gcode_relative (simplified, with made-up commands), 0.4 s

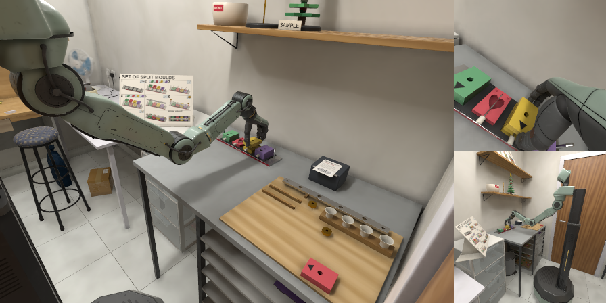R 847 0 64, 2 0 -100, 100 -4 2, 71, tips 20 12 149, 31 102 150, 8 101 150, -14 52 68. Base. Camera -36 -655 594, 64 60 -48, 70 -71 3

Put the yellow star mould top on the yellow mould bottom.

G91 G1 X0.2 Y0.0 Z-5.5 A-0.2 B-0.1 C0.3 S55.8
